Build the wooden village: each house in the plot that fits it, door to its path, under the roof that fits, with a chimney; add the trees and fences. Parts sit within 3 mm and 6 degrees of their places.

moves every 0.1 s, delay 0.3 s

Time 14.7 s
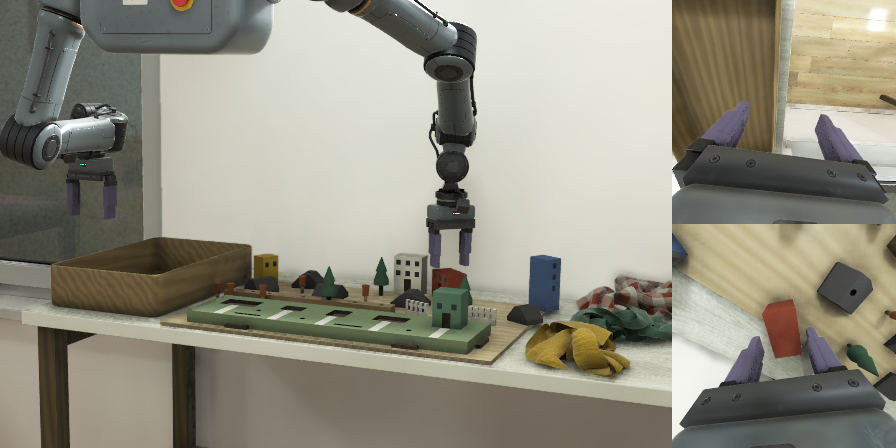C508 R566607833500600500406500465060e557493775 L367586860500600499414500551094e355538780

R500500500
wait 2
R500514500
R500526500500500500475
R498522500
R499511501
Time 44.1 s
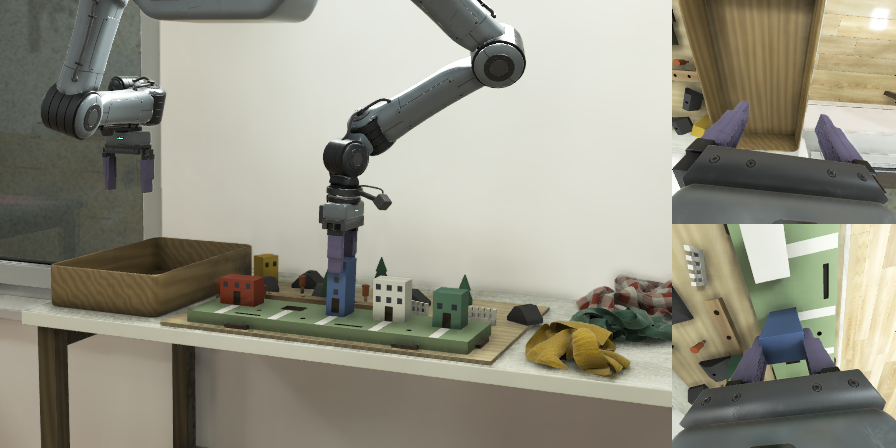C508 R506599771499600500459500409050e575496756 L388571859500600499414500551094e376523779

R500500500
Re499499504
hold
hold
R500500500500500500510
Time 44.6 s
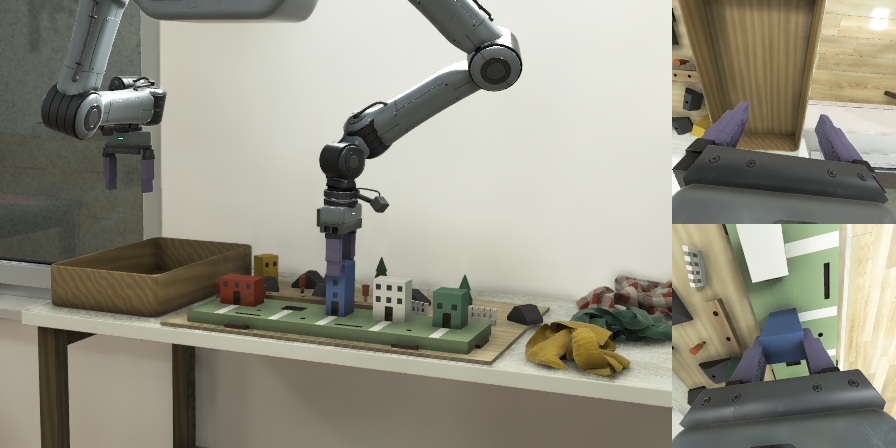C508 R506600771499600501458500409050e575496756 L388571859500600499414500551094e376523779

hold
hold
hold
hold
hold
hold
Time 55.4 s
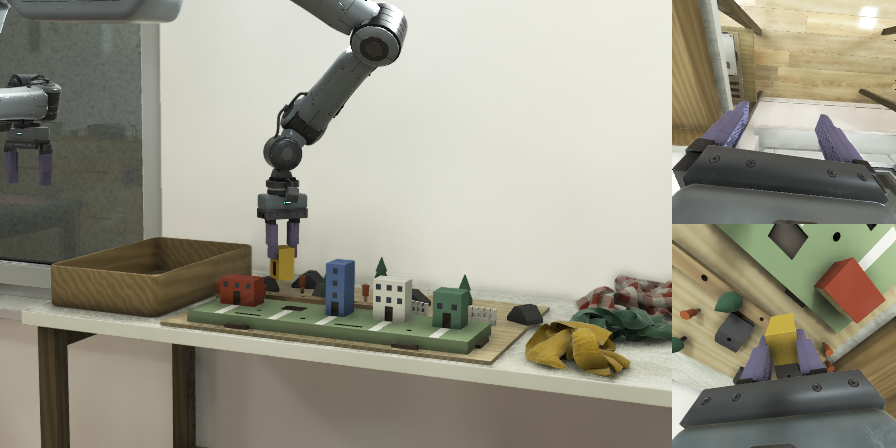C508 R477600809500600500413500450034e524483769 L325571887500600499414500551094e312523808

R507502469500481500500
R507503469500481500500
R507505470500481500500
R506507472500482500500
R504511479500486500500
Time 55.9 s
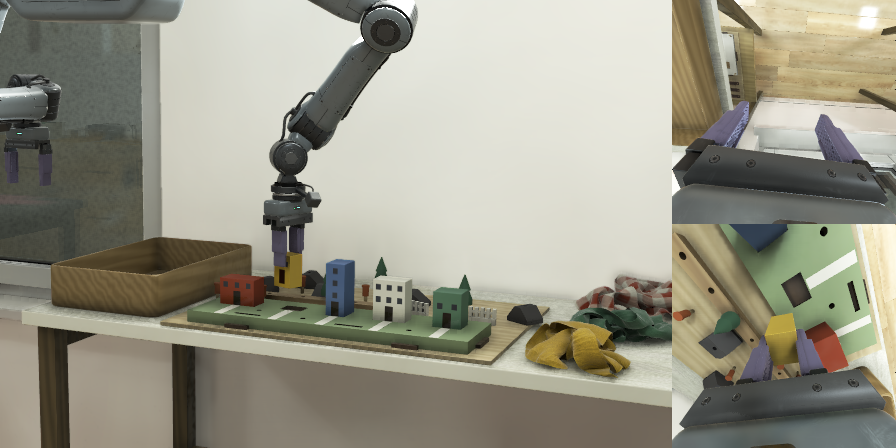C508 R480601793500600500434500425034e527479761 L325571887500600499414500551094e312523808

R503514488500490500500
R501510496
R500504499
R500501500500500500500
hold
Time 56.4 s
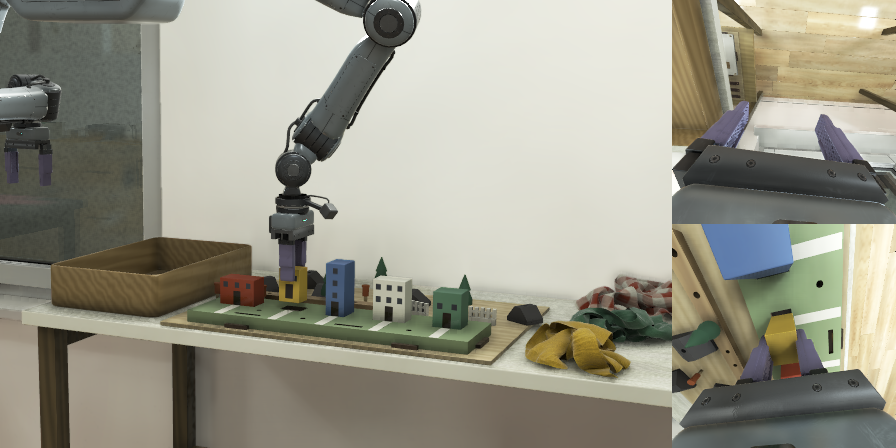C508 R482606780500600500458500409034e527478755 L325571887500600499414500551094e312523808

hold
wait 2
R501500501499500503500
R502501502498500506500
R503501502497500506500
R502501501497500505500
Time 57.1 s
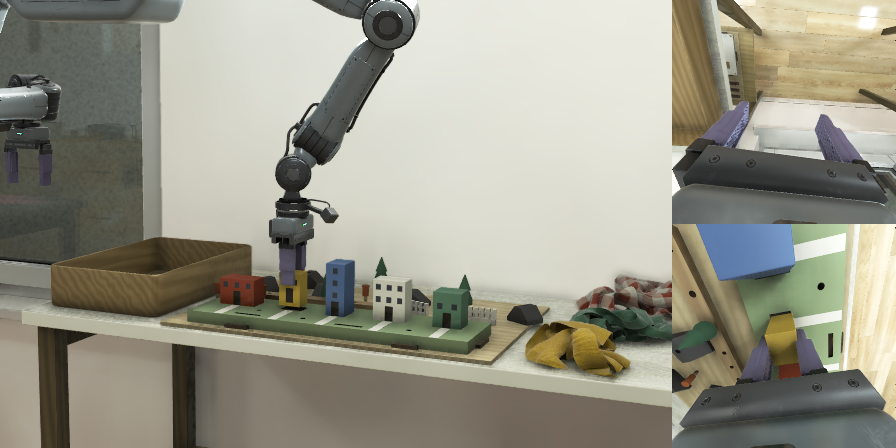C508 R482607780500600500459500409034e527478755 L325571887500600499414500551094e312523808

R501503501
R501505500500500501500e499502505
R502503500
R503501502501500499500
R501502500502500494500
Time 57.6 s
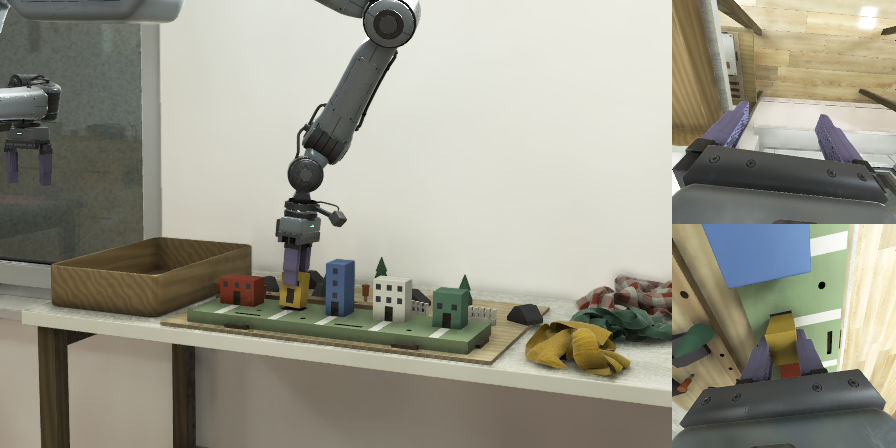C508 R483608781491600496460493409034e527478756 L325571887500600499414500551094e312523808

R498503499504500490500
R498504499503500493500
R499505499
hold
hold
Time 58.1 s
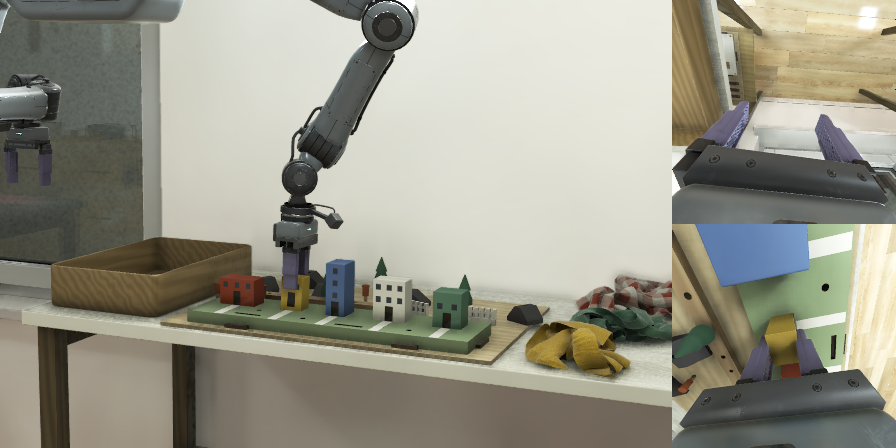C508 R483609781499600499459499409034e527479757 L325571887500600499414500551094e312523808

hold
R499500500500500500510
hold
hold
hold
hold
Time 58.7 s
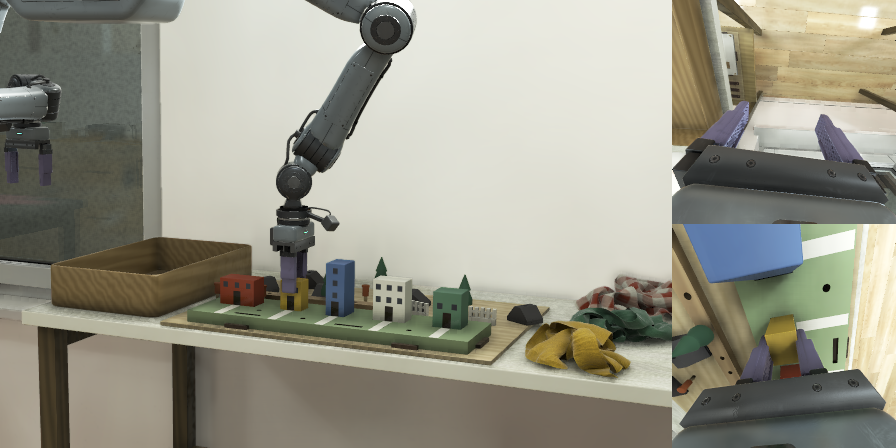C508 R483611781501600500459501409034e526481758 L325571887500600499414500551094e312523808

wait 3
R500488500
R499476503500501500531
R496472516500504500500
R490476532500507500500
R486486545500509500500e496507529
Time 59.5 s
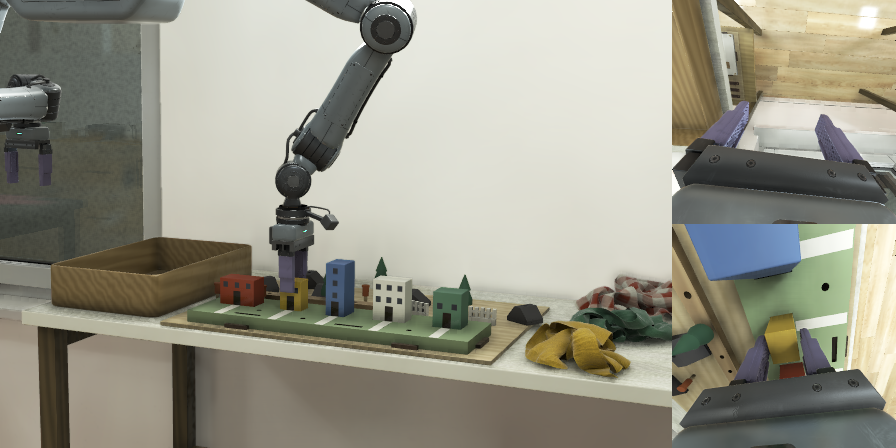C508 R482609781500600500459501409044e527479757 L325571887500600499414500551094e312523808

R484496550500509500500e491514538
R484503552500509500500e486518540
R483507551499510500500e483519540
R484510550500510500500e479519539
R484511550500509500500
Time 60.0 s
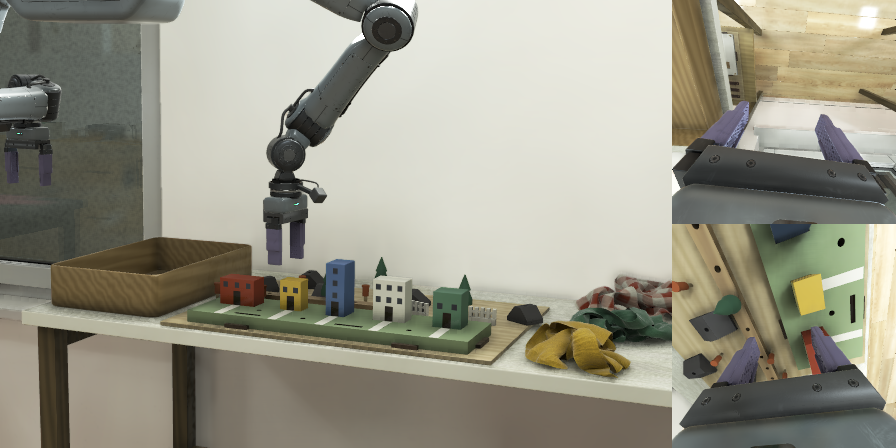C508 R478599799501600501448501415075e526479766 L325571887500600499414500551094e312523808

R484513550500509500500
R484514550500509500500
R485516548500509500500
R486518544500509500500
R490518531500506500500
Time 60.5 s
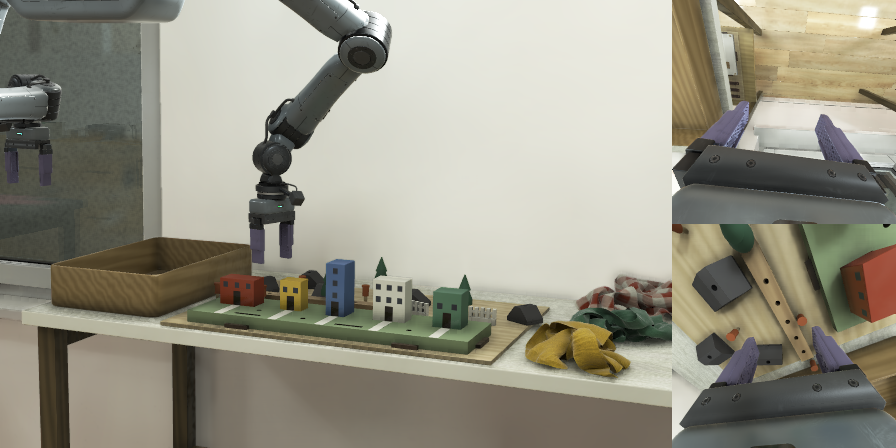C508 R469604827500600500433500426075e515490787 L325571887500600500414500551094e312523808

R495517516500503500500
R499511505
R500504501501501500500
hold
hold
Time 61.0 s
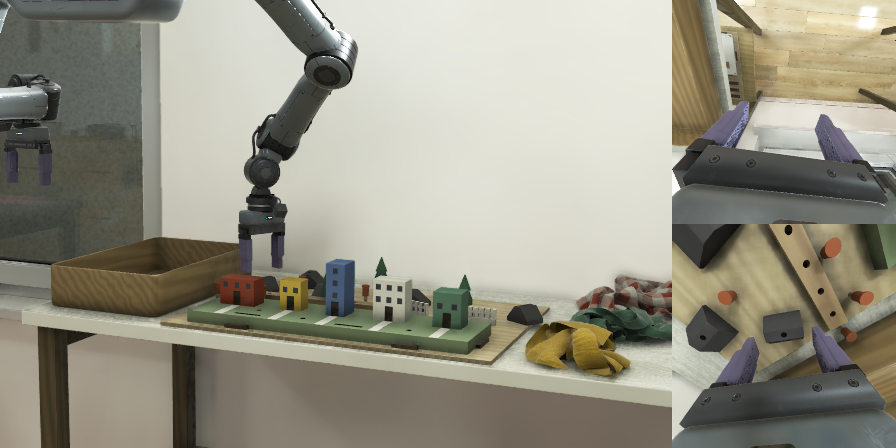C508 R463614847500600499424500435075e500497801 L325571887500600500414500551094e312523808

R500500500
hold
hold
R500513499
R500525499500500500475
R499522498
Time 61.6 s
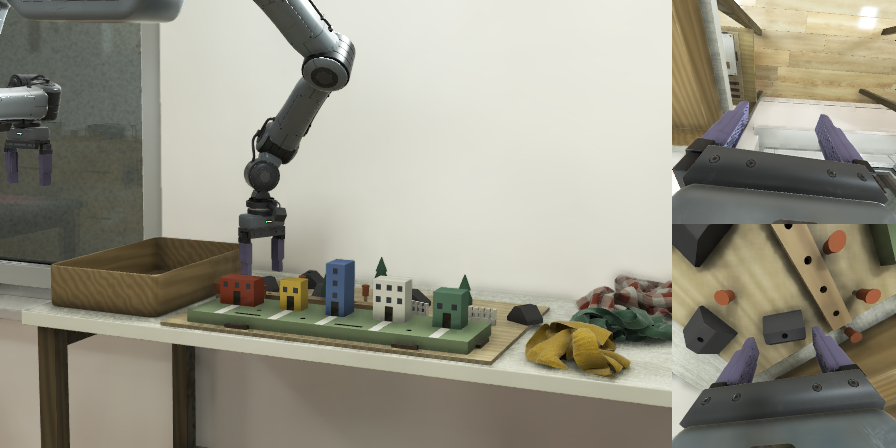C508 R463615847500600500424500436075e499498801 L325571887500600499414500551094e312523808

R500511499
hold
R500501500
hold
hold
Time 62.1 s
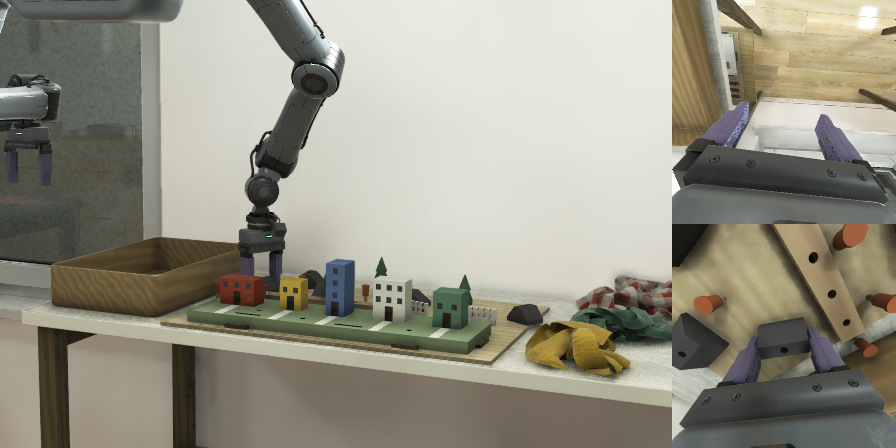C508 R463623846500600500424500436060e494502801 L325571887500600499414500551094e312523808

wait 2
R501490497500499500500e510493501
R504480493500498500500
R513473482500496500500
R519472468499494500500
R522474462500493500500
R522476460500493500500
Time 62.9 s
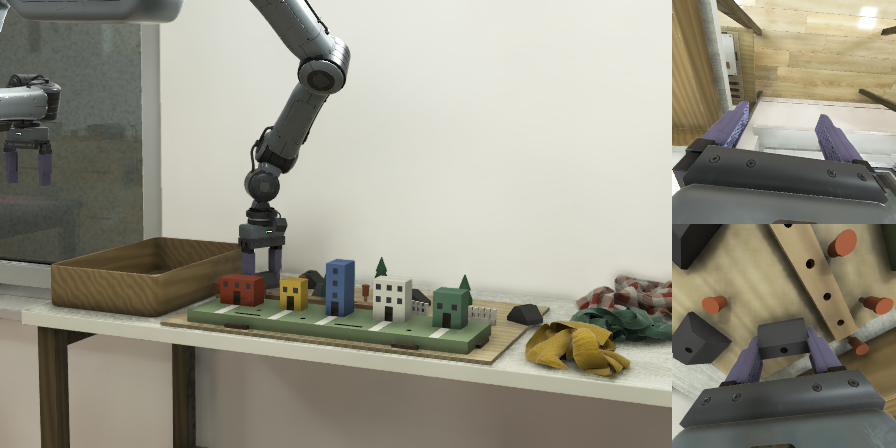C508 R464619845500600500425500434060e498499800 L325571887500600499414500551094e312523808

R523477460500493500500
R524478460499493500500
R524478459499493500500e526474467
R523479459500493501500e524472465
R523480459500493501500
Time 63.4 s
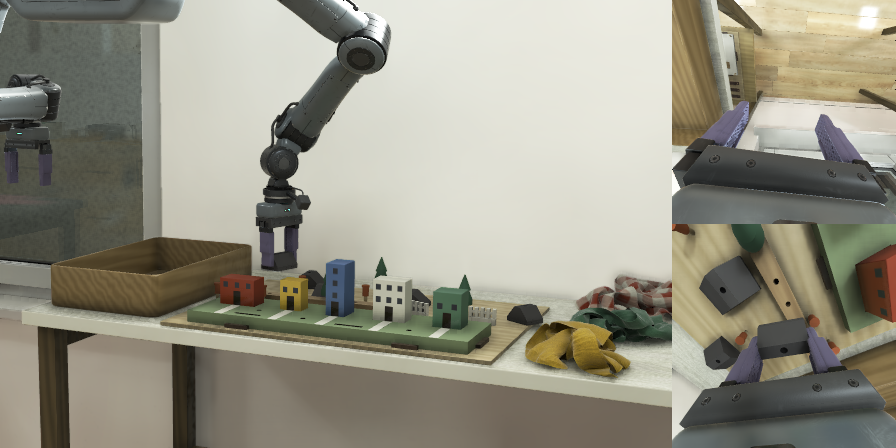C508 R475605825500600501433501425060e518488783 L325571887500600499414500551094e312523808

R524480459500494500500
R524480459500494500500
R524481458500493500500
R524483458500493500500
R524487458500493500500
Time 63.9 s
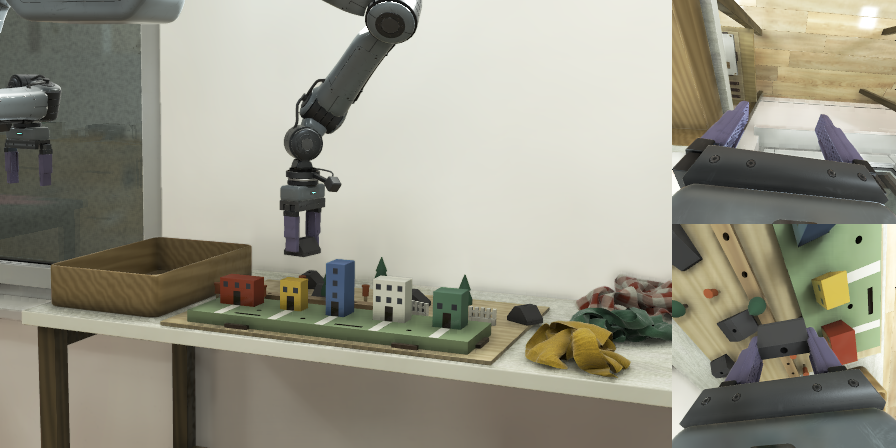C508 R488593802500600500444500417060e530473762 L325571887500600499414500551094e312523808

R525494457500493500500
R523501459500494500500
R516510473500496500500
R508515488500497500500
R502511497
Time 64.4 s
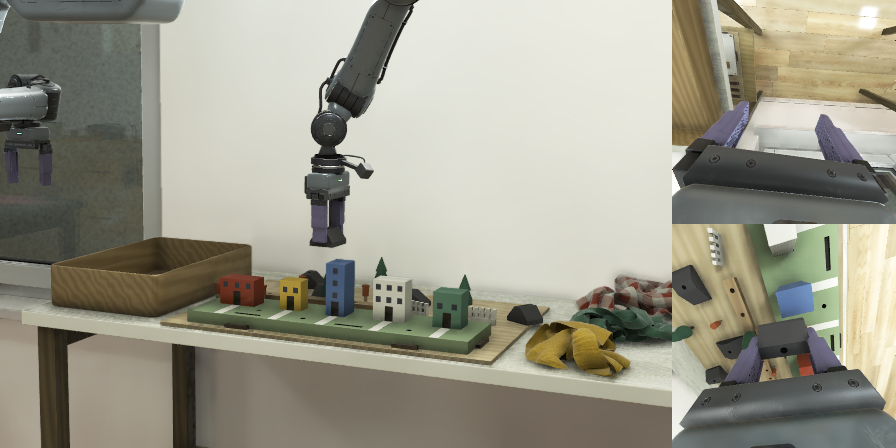C508 R501585778500600500455500411060e531457738 L325571887500600499414500551094e312523808

hold
hold
R500500500
hold
hold
